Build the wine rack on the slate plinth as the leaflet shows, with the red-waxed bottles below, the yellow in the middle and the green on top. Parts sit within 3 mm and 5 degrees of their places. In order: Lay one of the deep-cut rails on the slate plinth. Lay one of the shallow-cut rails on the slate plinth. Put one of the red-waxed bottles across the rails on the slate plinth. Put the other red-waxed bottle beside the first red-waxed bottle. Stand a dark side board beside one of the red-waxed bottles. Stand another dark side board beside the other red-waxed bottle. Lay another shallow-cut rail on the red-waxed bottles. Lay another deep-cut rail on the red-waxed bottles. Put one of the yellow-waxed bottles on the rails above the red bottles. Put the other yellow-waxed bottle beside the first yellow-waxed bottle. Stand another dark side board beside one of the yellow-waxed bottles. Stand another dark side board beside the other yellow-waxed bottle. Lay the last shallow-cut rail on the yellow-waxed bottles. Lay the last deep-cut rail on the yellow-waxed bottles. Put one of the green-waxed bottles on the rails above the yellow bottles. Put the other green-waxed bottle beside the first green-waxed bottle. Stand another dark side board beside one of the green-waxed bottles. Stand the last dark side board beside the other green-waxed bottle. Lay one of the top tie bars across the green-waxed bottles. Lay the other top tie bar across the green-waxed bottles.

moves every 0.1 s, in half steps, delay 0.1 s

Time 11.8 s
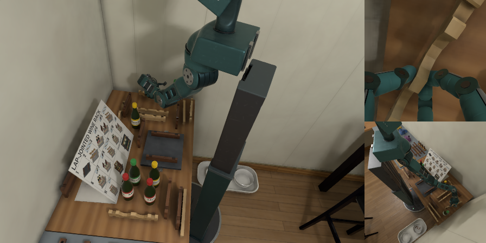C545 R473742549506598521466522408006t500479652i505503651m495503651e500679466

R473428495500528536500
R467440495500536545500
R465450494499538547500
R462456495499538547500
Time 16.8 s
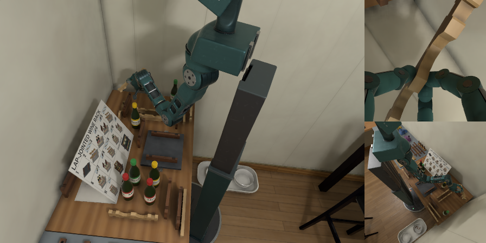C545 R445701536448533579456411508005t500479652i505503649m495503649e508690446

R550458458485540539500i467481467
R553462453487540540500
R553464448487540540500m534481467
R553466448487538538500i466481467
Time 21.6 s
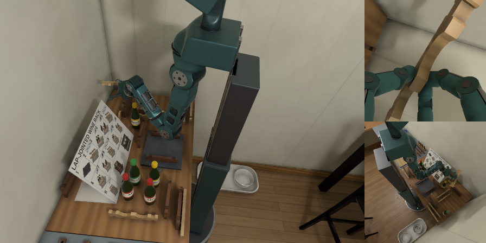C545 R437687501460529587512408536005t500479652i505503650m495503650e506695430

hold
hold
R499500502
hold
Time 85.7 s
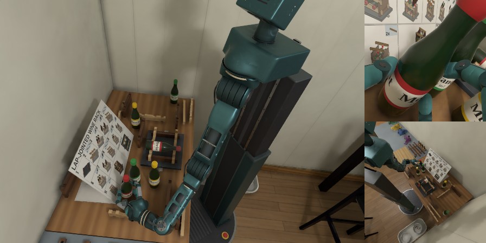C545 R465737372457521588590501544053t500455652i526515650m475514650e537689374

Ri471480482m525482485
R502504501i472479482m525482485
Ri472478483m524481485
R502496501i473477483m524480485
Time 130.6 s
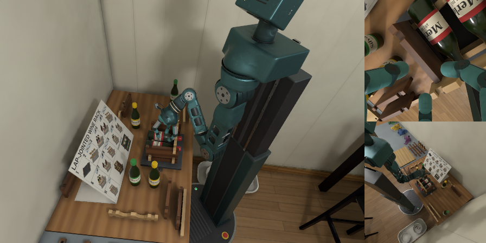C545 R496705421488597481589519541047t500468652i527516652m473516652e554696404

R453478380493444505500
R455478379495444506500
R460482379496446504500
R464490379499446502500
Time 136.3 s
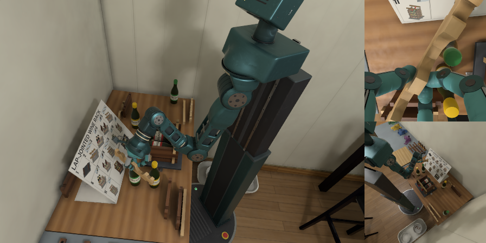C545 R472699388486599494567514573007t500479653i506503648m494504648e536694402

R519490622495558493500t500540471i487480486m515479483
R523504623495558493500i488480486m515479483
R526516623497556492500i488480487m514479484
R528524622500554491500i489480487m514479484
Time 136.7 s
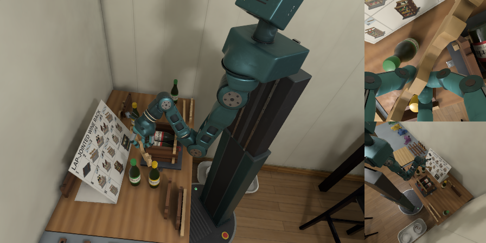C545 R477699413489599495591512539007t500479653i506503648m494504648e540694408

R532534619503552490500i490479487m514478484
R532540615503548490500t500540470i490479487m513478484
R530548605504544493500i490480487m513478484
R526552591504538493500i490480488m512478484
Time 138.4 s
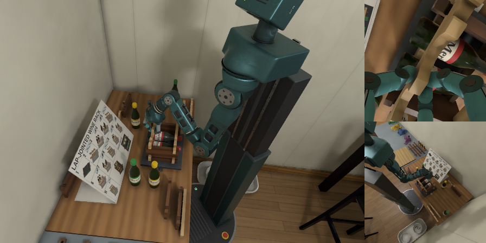C545 R486718446500600501600500492007t500479652i506503648m494504648e547695409

R500510500i491480488m511478485
R501510498i491480488m511478485
R500510500i491480488m511478485
R500510500i491480489m511478485
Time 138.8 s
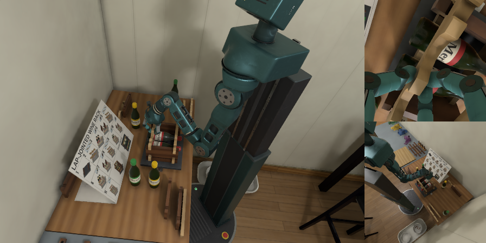C545 R486720446500600501600500492007t500479652i506503648m494504648e548695408

R500510500i491480489m511478485
R500510500i491480488m511478485
R500510500i491480488m511478485
R500510500i491480488m511478485
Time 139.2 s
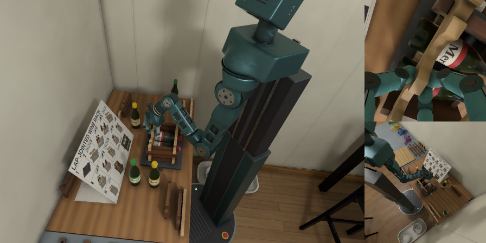C545 R486722446500600501600500492007t500479652i506503648m494504648e549695407

R500506500i491480488m511478485
Ri491480489m511478486
Ri491480489m511478486
Ri491480489m511478486
R500504500t500533480i490487492m511485490
Rt500512495i497495498m503494497
R500506500t500499500i501500500m499500500
Rt500499500i501501500m499501500
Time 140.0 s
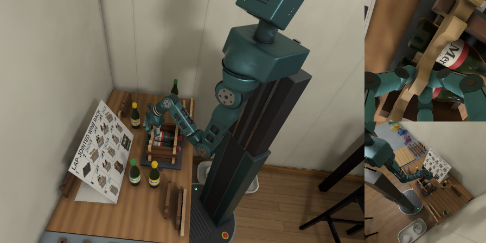C545 R486723446500600501600500492008t500479652i506504648m493504648e549695407

Rt500498500i502501500m498501500
Ri502501500m498501500
R500498500t500495499i508504501m492504501
R501484498t500489499i518511503m482510503
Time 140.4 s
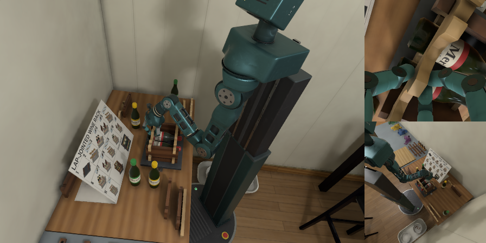C545 R486723446500600501600500492013t500476653i508505648m491505648e549696407

R500468500498502499500t500483500i523513504m477513504
R499450506497504501500t500482500i523513503m478513503
R500440518491508504500t500483501i520511502m481511502
R499456542480518512500t500483500i518510501m482510501
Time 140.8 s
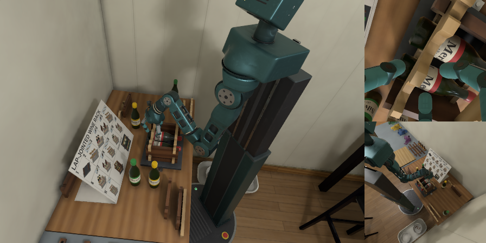C545 R486716447499600500600501490060t500458652i532518652m468518652e545695411

R499478564469526518500i514508500m486508500
R498498575463532524500t500494500i509505500
R497508577462532526500
R496516574462532526500
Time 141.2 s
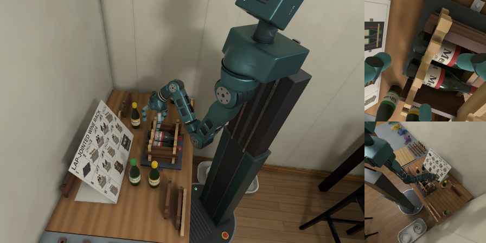C545 R485712460483596479595510470093t500444653i547527652m453527652e544693422

R493518572461532528500
R488522568463534529500
R484524563463534529500
R479526559463532529500
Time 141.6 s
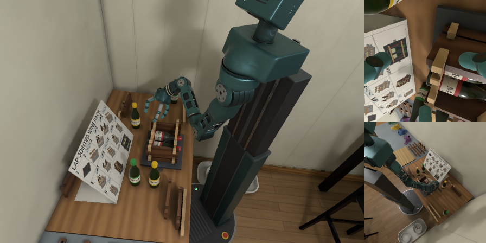C545 R482715474458581460582516445094t500444653i548528653m452528652e545690430

R478528556464532527500
R477530551464534527500
R472530546464534527500
R470532537466532523500
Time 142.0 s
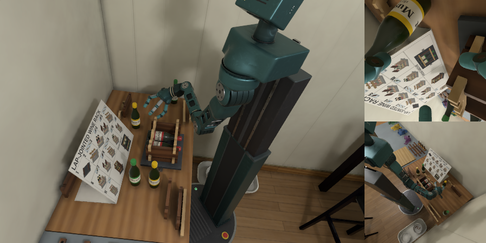C545 R477720485433558453564512424095t500444653i548528653m452528652e546688436

R470530529470530519500
R469530518476524512500
R471526508483518507500
R481518502492510503500
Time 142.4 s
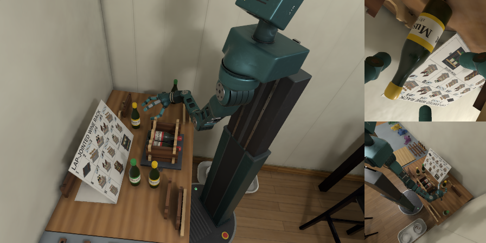C545 R469726491418538458546501411095t500444653i548528653m452528652e544686439

hold
hold
R501500498500500500500
R499502497t500502500i498499500m503498500
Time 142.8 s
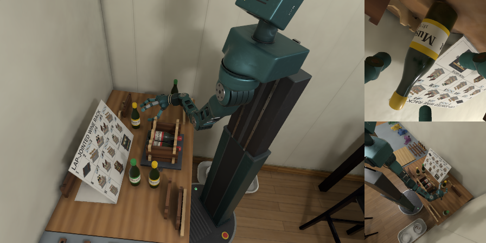C545 R468727491417538459544500410095t500444653i548528653m452528652e544686439

R482514491t500505500i496498500m505497500
R466530483
R455538478t500504500i496498500m504497500
R453540478t500505500i496498500m504497500
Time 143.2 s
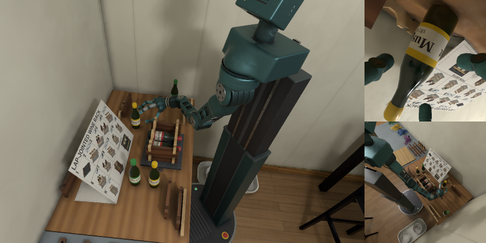C545 R463732488417537459544500410085t500449653i545526653m457525652e541685440

R462534483t500505500i496498500m504498500
R475524487t500505500i496497500m504498500
R487512494t500505500i496497500m504498500
Rt500505500i496497500m504498500
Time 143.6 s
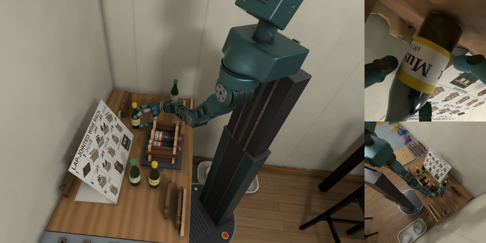C545 R456738485417537459544500410075t500455653i540523653m461523652e537683441

Rt500505500i496497500m504498500
Rt500501500i496497500m504498500
Ri496497500m504498500
Ri495497500m504498500
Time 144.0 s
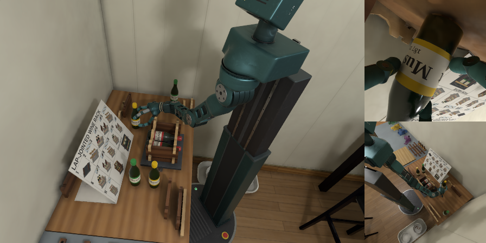C545 R456738485417538459544500410066t500456653i535520653m466520652e537683441

Rm504498500
Ri499500500m504498500
Rm504498500
Rm504497500
Rt500515496i483490494m515491494
Rt500529490i467481484m531482484
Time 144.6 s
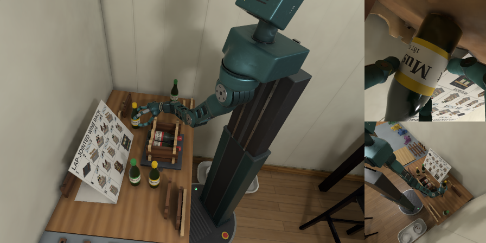C545 R456738485417537459544500410060t500457653i532519652m470517653e537683441

Rt500539484i458476474m541476473
Rt500539484i461477476m537478476
Ri467481480m533480479
Rt500541484i471482481m530481480
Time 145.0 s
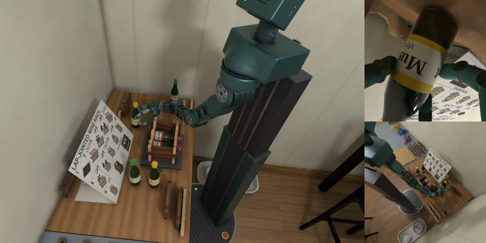C545 R457737485417537459544499410049t500453652i523513650m478513650e537683441

Ri472482482m529481481
R500498500i473482482m528480481
R501490498i474481482m528480481
R501474498i475481483m527479481
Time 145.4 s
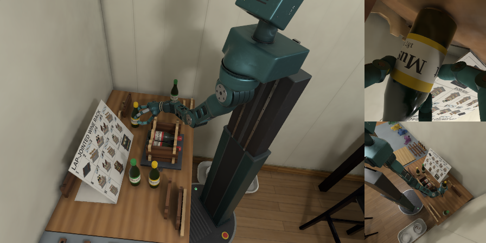C545 R456737485417538459544499410048t500452652i521512649m479512650e538684440

R499456497501498503500i477481484m525479482
R501436485509490504500i479481485m524479482
R505426467518480505500t500543484i479481485m524478482
R506426443528468503500i480480485m523477482
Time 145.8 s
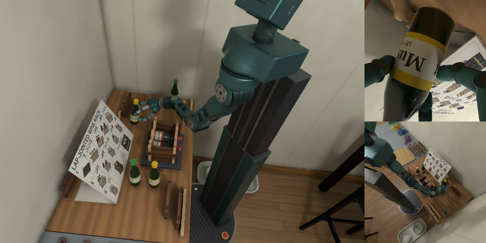C545 R457725482419539456550506414047t500452652i520512649m479512649e540688435

R507434423533460501500i480480485m523477482
R508442412535456497500i481480485m522477482
R508448408536456496500i482480486m522476482
R506450407536456496500i482480486m521476482
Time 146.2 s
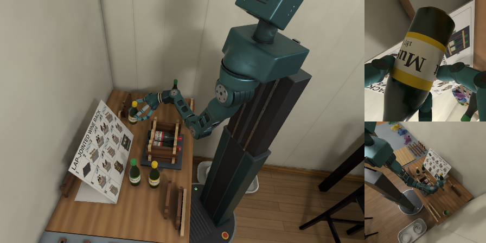C545 R459714464436554445573523436047t500452652i520512649m479512649e542691427

R504452403536456496500i483479487m521475483
R504454403536456496500i484479487m520475483
R504456403533456496500i484479487m520475483
R506458404534456499500i485479487m519474483
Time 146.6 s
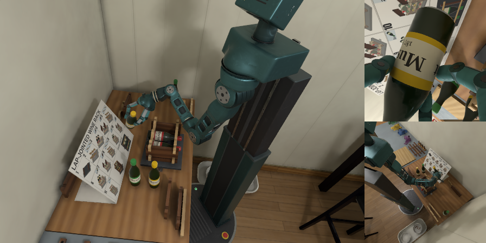C545 R461705444456570444590532469047t500452652i520512649m479512649e540692422

R504460408534456499500i486479488m519474484
R505464415531458500500i486478488m518474483
R505468424529462501500i487478489m518473484
R505476442521470502500i488478489m517473484
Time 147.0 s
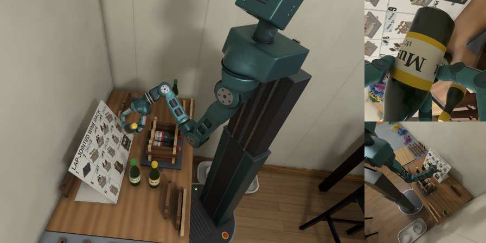C545 R462698425473584453594534508047t500452652i520512649m479512649e537692418

R503482459514480503500i488478489m517473484
R502488479508490502500i489477489m517473484
R501494494502496501500i489477489m517473484
Rt500543483i490476489m517474484
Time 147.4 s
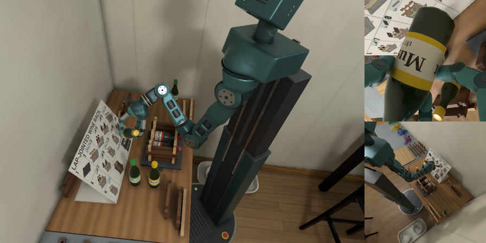C545 R463697421476586456593534516047t500452652i520512649m479512649e535692417

Ri490476489m517474484
Ri490476489m517474484 B500500499
Ri490476489m517474484 B500500492
Ri490476489m517474484 B500500478
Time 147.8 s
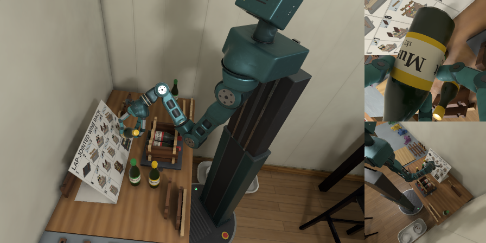C545 R463697422476586456593534515047t500452652i520512649m479512649e535692417

Ri490476489m517474484 B500500462
R501498503i490476489m517474484 B500500448
Ri490476489m517474484 B500500437
R501498503i491476489m517474484 B500500430
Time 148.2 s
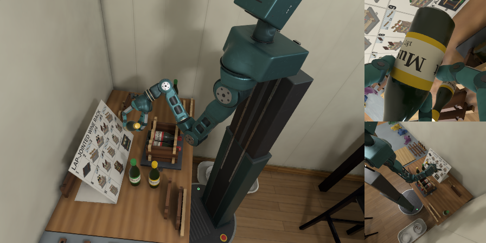C545 R465697437470586459594534502047t500452652i520512649m479512649e537692423

Ri491476489m517474484 B500500427
R502498501i491476490m517474485 B500500426
Ri491476490m517474485 B500500429
Ri491476490m517474485 B500500437
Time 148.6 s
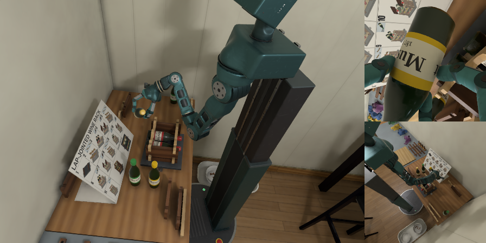C545 R475697462461586467592534480047t500452652i520512649m479512649e540692431

Ri491476490m517474485 B500500448
Ri491476490m517474485 B500500461
R499496497502500501500i491476490m517474485 B500500477
Ri491476491m517474485 B499500490
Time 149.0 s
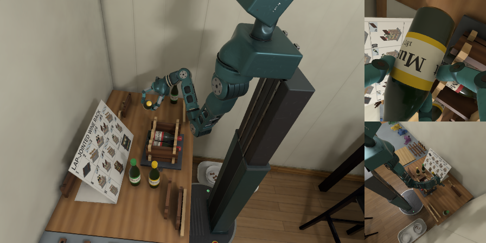C545 R480697472458586472589534471047t500452652i520512649m479512649e543692434

R500498496i491476491m517474485 B492500494
Ri491476491m517474485 B480500488
Ri492476491m517474485 B466501478
Ri492476491m517474485 B454501469
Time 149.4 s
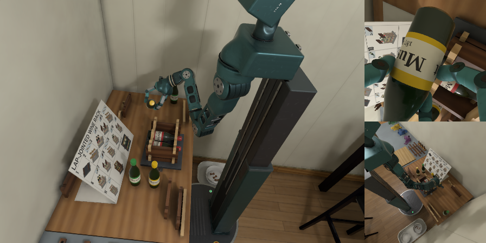C545 R488697475458587474589534468047t500452652i520512649m479512649e551692435

R514492503i492476491m517474485 B445502464
Ri492476491m517474485 B439502459
Ri492476491m518474485 B436503456
Ri492476491m518474485 B435503457
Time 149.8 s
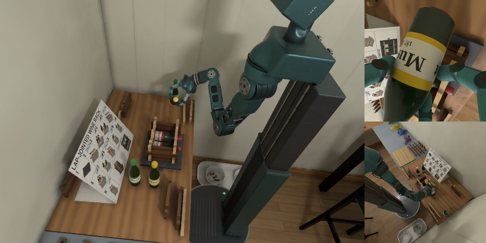C545 R527697485454586480583534456047t500452652i520512649m479512649e579692437

Ri492476491m518474485 B437503459
Ri492476491m518474485 B441502462
Ri492477491m518474485 B449502466
Ri492477491m518474485 B458501473
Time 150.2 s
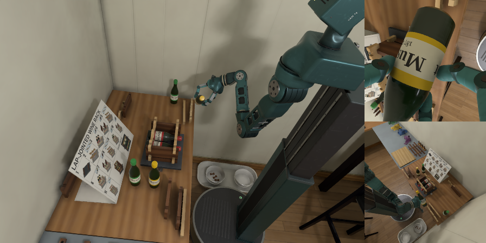C545 R557696488452586484578535448047t500452652i520512649m479512649e607692436

Ri493477491m518474484 B470501481
Ri493477491m518474484 B483500489
Ri493477491m518474484
Ri493477492m518474485
